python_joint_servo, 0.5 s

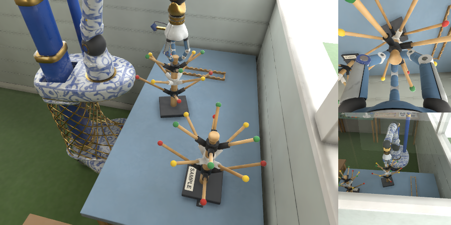R joints 32 10 15 93 -3 77 -63, 454 -138 295, 0 -1 -100, 69 73 -1, 26, tips 0 -20 146, 19 11 146, -17 10 146. Torso joints 457. Base. Camera 487 -980 819, -5 70 -71, 100 8 1
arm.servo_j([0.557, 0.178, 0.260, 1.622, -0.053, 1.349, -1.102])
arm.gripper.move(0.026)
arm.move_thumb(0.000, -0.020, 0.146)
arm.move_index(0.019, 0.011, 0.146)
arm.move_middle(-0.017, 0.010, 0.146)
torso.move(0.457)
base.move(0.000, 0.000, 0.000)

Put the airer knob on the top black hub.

arm.servo_j([0.508, 0.183, 0.203, 1.618, -0.042, 1.349, -0.579])
arm.gripper.move(0.011)
arm.move_thumb(0.000, -0.011, 0.143)
arm.move_index(0.007, 0.005, 0.141)
arm.move_middle(-0.004, 0.004, 0.140)
